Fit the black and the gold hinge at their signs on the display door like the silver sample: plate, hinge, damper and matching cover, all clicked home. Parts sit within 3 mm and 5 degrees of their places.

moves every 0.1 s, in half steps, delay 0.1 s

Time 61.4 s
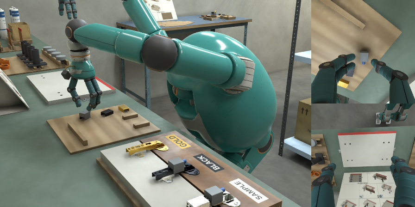C520 R408538623501600500551500414126t500425646i512574647m488574647e466516651 L441598516500600500414500551036t500527646i512474646m488474646e501548474

L500500500
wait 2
L496514499500496500500
L493526500
L496532499
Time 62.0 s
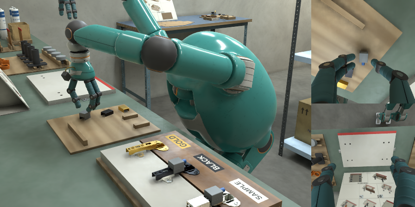C520 R408538624501600500551500414126t500425646i512574647m488574647e466516651 L440599516500600500413500549036t500527646i512474646m488474646e501548474

L498528499
L500518500
hold
hold
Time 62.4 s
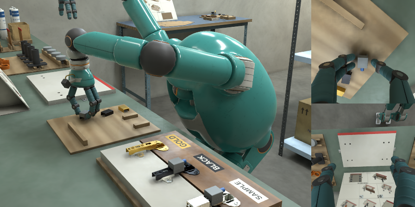C520 R408538623501600500551500414126t500425646i512574647m488574647e466516651 L440604516500600500413500549036t500527646i512474646m488474646e500551473

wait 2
Lt500491500i500508500m500508500
Lt500488500i500512500m500511500
Lt500492500i500508500m500508500
Lt500496498i500503499m500503499
Lt500492497i500505498m500505498
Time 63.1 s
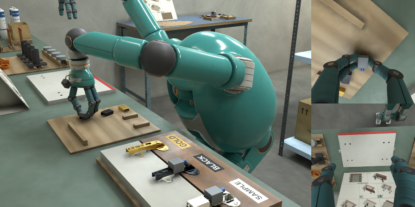C520 R408538624501600500551500414126t500425646i512574647m488574647e466516651 L440604516500600500413500549021t500519646i512481647m488481647e500551473

Lt500488495i500508497m500508497
L500490500
L501472498t500489496i500509497m500509497
L506450492
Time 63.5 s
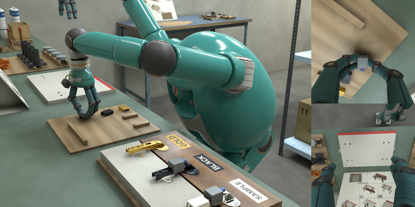C520 R408538623501600500551500414126t500425646i512574647m488574647e466516651 L440604516500600500413500549019t500517645i512481646m488481646e501551473

L514430483500504500500
L526426464500508500500
L543438442499512497500
L561460423499518497500e564484444
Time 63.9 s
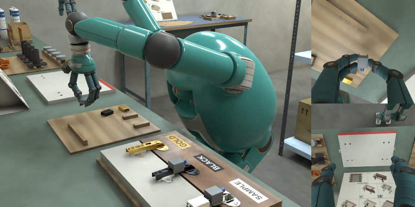C520 R408538624501600500551500414126t500425646i512574647m488574647e466516651 L443590512500600500414500552019t500517645i512482646m488481646e504545472

L571482408500522500500e580494430
L579496399500522500500
L580502397499522497500
L581500395499524497500
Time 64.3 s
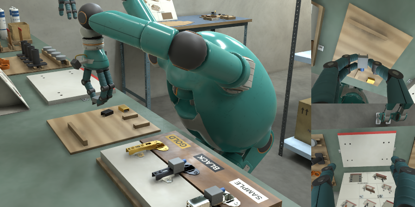C520 R408538623501600500551500414126t500425646i512574647m488574647e466516652 L458585493500600500423500564019t500517645i512482646m488481646e521544458

L578500396498524499500
L579500394498524499500e600510461
L580500397498524499500
L576504404498522499500
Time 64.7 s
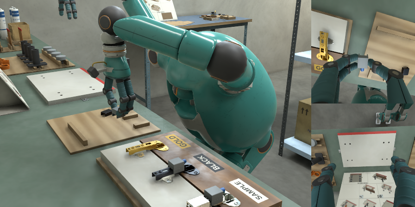C520 R408538623501600500551499414126t500425646i512574647m488574647e466516652 L476585470501600499435501576019t500517645i512482646m488481646e542548446

L568514411498520499500
L555520428498518499500
L539524449498512499500
L523522469499508497500
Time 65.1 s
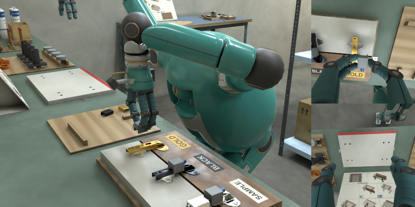C520 R408538623501600500551500414126t500425646i512574647m488574647e466516652 L491588451501600498448502585019t500517645i512482646m488481646e561551443

L510518485
L503512495
hold
hold
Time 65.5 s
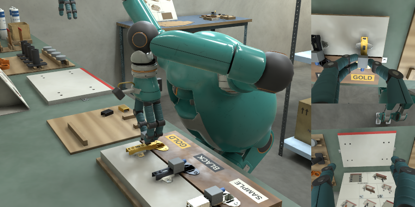C520 R408538623501600500551500414126t500425646i512574647m488574647e466516652 L494592447502600498451503587019t500517645i512482646m488481646e564553442

hold
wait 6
L499502502500498500500
L496504502500496500500
L497508501
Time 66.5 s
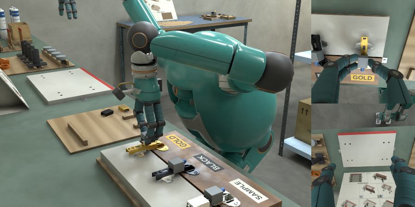C520 R408538623501600500551500414126t500425646i512574647m488574647e466516652 L494592447502600498450503587019t500517645i512482646m488481646e564553442

L500510500
L500510500
L500508500
hold
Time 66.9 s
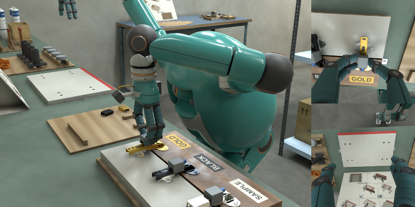C520 R408538623501600500551500414126t500425646i512574647m488574647e466516652 L493594448502600498449503586019t500517645i512482646m488481646e564553442

hold
hold
L500506500t500480491i500517493m500517493
L500514500t500468482i500527488m500527488
L500518500t500463476i500531484m500531484
